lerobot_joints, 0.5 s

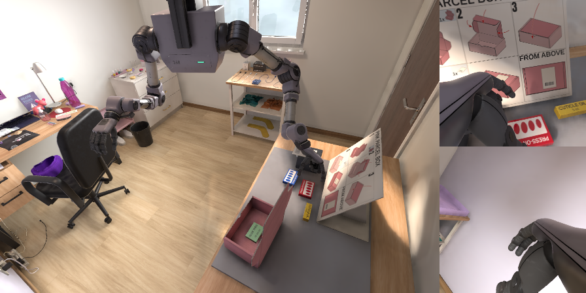R joints -15 13 132 9 -51 5, 459 -291 310, 47 4 -88, 88 8 47, 54, tips 15 12 125, 24 81 125, 5 81 125, -14 81 122, -35 82 110. L joints -40 43 88 -19 -35 142, 269 598 93, 46 -10 -88, -11 -99 6, 60, tips 15 5 124, 25 -97 125, 5 -43 74, -11 -40 66, -27 -38 59. Torso joints 711. Base. Camera 1017 403 865, -74 -24 -63, -24 97 -8
{"right_j1.pos": -15.3, "right_j2.pos": 13.1, "right_j3.pos": 131.9, "right_j4.pos": 8.6, "right_j5.pos": -50.9, "right_j6.pos": 5.3, "right_grip.pos": 56, "right_thumb_x.pos": 15.0, "right_thumb_y.pos": 11.7, "right_thumb_z.pos": 124.8, "right_index_x.pos": 23.6, "right_index_y.pos": 80.8, "right_index_z.pos": 125.4, "right_middle_x.pos": 5.0, "right_middle_y.pos": 81.0, "right_middle_z.pos": 125.4, "right_ring_x.pos": -13.8, "right_ring_y.pos": 81.2, "right_ring_z.pos": 121.6, "right_little_x.pos": -35.3, "right_little_y.pos": 81.8, "right_little_z.pos": 109.5, "left_j1.pos": -40.2, "left_j2.pos": 43.3, "left_j3.pos": 88.5, "left_j4.pos": -18.6, "left_j5.pos": -34.6, "left_j6.pos": 142.0, "left_grip.pos": 62, "left_thumb_x.pos": 14.8, "left_thumb_y.pos": 4.5, "left_thumb_z.pos": 124.3, "left_index_x.pos": 25.1, "left_index_y.pos": -97.2, "left_index_z.pos": 125.5, "left_middle_x.pos": 5.0, "left_middle_y.pos": -43.1, "left_middle_z.pos": 74.0, "left_ring_x.pos": -11.3, "left_ring_y.pos": -40.4, "left_ring_z.pos": 65.8, "left_little_x.pos": -27.1, "left_little_y.pos": -37.9, "left_little_z.pos": 59.4, "t1.pos": 710.6, "forward.pos": 0.0, "left.pos": 0.0, "turn_left.pos": 0.0}

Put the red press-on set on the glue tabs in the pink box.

{"right_j1.pos": -15.3, "right_j2.pos": 13.1, "right_j3.pos": 131.9, "right_j4.pos": 8.6, "right_j5.pos": -50.9, "right_j6.pos": 5.3, "right_grip.pos": 57, "right_thumb_x.pos": 15.1, "right_thumb_y.pos": 11.0, "right_thumb_z.pos": 124.8, "right_index_x.pos": 23.5, "right_index_y.pos": 81.0, "right_index_z.pos": 125.4, "right_middle_x.pos": 5.0, "right_middle_y.pos": 81.1, "right_middle_z.pos": 125.3, "right_ring_x.pos": -13.9, "right_ring_y.pos": 81.4, "right_ring_z.pos": 121.6, "right_little_x.pos": -35.4, "right_little_y.pos": 81.3, "right_little_z.pos": 109.5, "left_j1.pos": -36.9, "left_j2.pos": 40.1, "left_j3.pos": 84.3, "left_j4.pos": -20.1, "left_j5.pos": -31.7, "left_j6.pos": 139.1, "left_grip.pos": 55, "left_thumb_x.pos": 14.8, "left_thumb_y.pos": -0.5, "left_thumb_z.pos": 124.3, "left_index_x.pos": 24.1, "left_index_y.pos": -91.2, "left_index_z.pos": 125.5, "left_middle_x.pos": 5.0, "left_middle_y.pos": -43.4, "left_middle_z.pos": 73.5, "left_ring_x.pos": -11.6, "left_ring_y.pos": -40.6, "left_ring_z.pos": 65.1, "left_little_x.pos": -27.4, "left_little_y.pos": -37.9, "left_little_z.pos": 59.5, "t1.pos": 710.6, "forward.pos": 0.0, "left.pos": -0.1, "turn_left.pos": 0.0}
